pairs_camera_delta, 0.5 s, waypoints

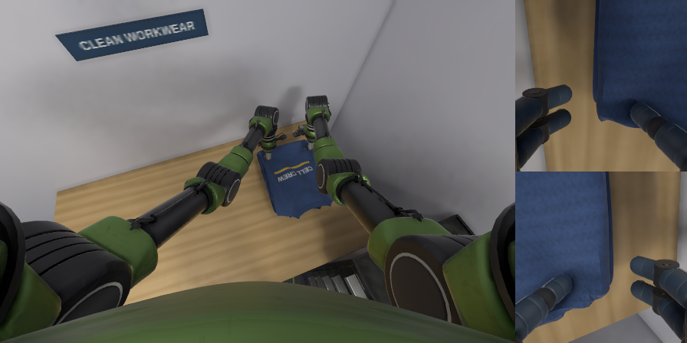R 224 -154 996, -9 15 98, -26 -96 12, 50, tips 0 -34 146, 12 33 147, -12 33 147. L 31 -107 970, -10 14 99, 26 96 -11, 50, tips 0 34 146, 12 -33 146, -12 -33 147. Base. Head 0 62. Camera 922, 0 -47 -89

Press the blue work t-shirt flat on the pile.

R: position x=-2 y=-9 z=-10 rotation rx=+3.7 ry=-0.9 rz=+0.5 grip=+1 thumb thumb_x=+0 thumb_y=+0 thumb_z=+0 index index_x=+0 index_y=+1 index_z=+0 middle middle_x=+0 middle_y=+0 middle_z=+0 | L: position x=-2 y=-10 z=-10 rotation rx=+3.6 ry=-0.7 rz=+0.4 grip=+1 thumb thumb_x=+0 thumb_y=+0 thumb_z=+0 index index_x=+0 index_y=+0 index_z=+0 middle middle_x=+0 middle_y=+0 middle_z=+0 | base forward=+0 left=+0 turn_left=+0.0 | head pan=-0.1 tilt=+0.0
